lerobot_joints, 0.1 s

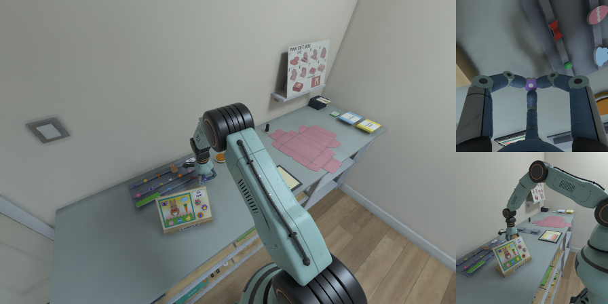R joints 5 52 83 0 40 54, 573 -53 39, 0 0 -100, 51 -86 0, 19, tips 0 -19 133, 14 8 133, -15 9 133. Torso joints 312. Base. Camera 38 163 769, 60 -41 -68, -56 -83 0
{"j1.pos": 5.1, "j2.pos": 52.2, "j3.pos": 82.7, "j4.pos": 0.4, "j5.pos": 40.1, "j6.pos": 54.2, "grip.pos": 13, "thumb_x.pos": 0.0, "thumb_y.pos": -19.1, "thumb_z.pos": 132.7, "index_x.pos": 14.3, "index_y.pos": 7.7, "index_z.pos": 133.0, "middle_x.pos": -15.1, "middle_y.pos": 8.6, "middle_z.pos": 132.8, "t1.pos": 311.5, "forward.pos": 0.0, "left.pos": 0.0, "turn_left.pos": 0.0}

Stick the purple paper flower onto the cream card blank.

{"j1.pos": 10.9, "j2.pos": 49.6, "j3.pos": 88.9, "j4.pos": 0.9, "j5.pos": 36.8, "j6.pos": 48.1, "grip.pos": 3, "thumb_x.pos": 0.0, "thumb_y.pos": -17.4, "thumb_z.pos": 131.5, "index_x.pos": 10.9, "index_y.pos": 5.9, "index_z.pos": 130.7, "middle_x.pos": -12.0, "middle_y.pos": 6.9, "middle_z.pos": 131.2, "t1.pos": 311.5, "forward.pos": 0.0, "left.pos": 0.0, "turn_left.pos": 0.0}
